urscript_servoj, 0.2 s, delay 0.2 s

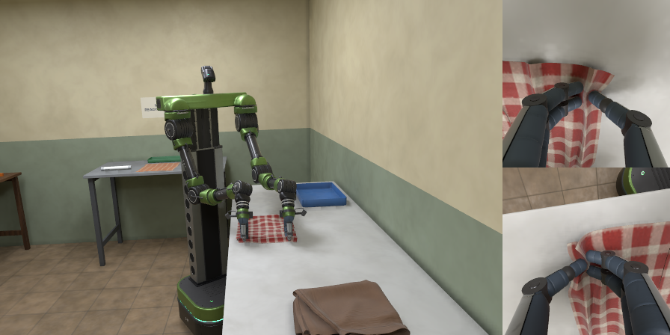R joints -14 15 95 -28 -83 -135, 593 -147 14, -2 2 -100, -82 57 3, 0, tips 0 -8 142, 12 8 144, -12 7 144. L joints -15 37 60 14 -61 158, 716 27 17, -2 2 -100, 82 -57 -3, 7, tips 0 12 144, 12 -12 146, -12 -13 146. Torso joints 568. Base. Camera 1992 -1003 709, -82 53 -21, 55 83 -4
servoj([-0.2357, 0.2693, 1.6516, -0.4814, -1.4473, -2.3558]) # right
rq_move(255) # right
set_thumb([0.000, -0.008, 0.142]) # right
set_index([0.012, 0.008, 0.144]) # right
set_middle([-0.012, 0.007, 0.144]) # right
servoj([-0.2655, 0.6502, 1.0546, 0.2368, -1.0708, 2.7531]) # left
rq_move(240) # left
set_thumb([0.000, 0.012, 0.144]) # left
set_index([0.012, -0.012, 0.146]) # left
set_middle([-0.012, -0.013, 0.146]) # left
set_torso([0.568])
set_base([0.000, 0.000, 0.0000])

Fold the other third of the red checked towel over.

servoj([-0.2386, 0.2700, 1.6515, -0.4807, -1.4573, -2.3572]) # right
set_thumb([0.000, 0.001, 0.139]) # right
set_index([0.012, 0.001, 0.142]) # right
set_middle([-0.012, 0.001, 0.142]) # right
servoj([-0.2659, 0.6486, 1.0535, 0.2304, -1.0795, 2.7551]) # left
rq_move(255) # left
set_thumb([0.000, 0.002, 0.141]) # left
set_index([0.012, -0.004, 0.143]) # left
set_middle([-0.012, -0.003, 0.143]) # left
set_base([0.000, 0.000, -0.0001])
